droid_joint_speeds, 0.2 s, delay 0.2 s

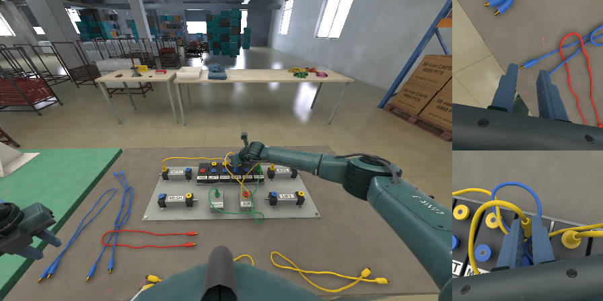R joints 71 22 -93 70 -131 39 41, 652 -66 88, 61 27 -75, 42 -91 2, 11. L joints 22 111 -50 125 93 -59 -108, 266 450 152, 0 0 -100, 77 -64 0, 24. Torso joints 426. Base. Head -2 39. Camera 110 -3 586, 78 -2 -63, -3 -100 0

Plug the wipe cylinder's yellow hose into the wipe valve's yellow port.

[0.11, 0.19, -0.02, 0.47, -0.46, 0.14, 0.41, 1.00, 0.01, 0.06, -0.07, 0.05, -0.01, 0.08, 0.00, 0.78, 0.008, 0.000, 0.000, 0.00, 0.00, 0.00]
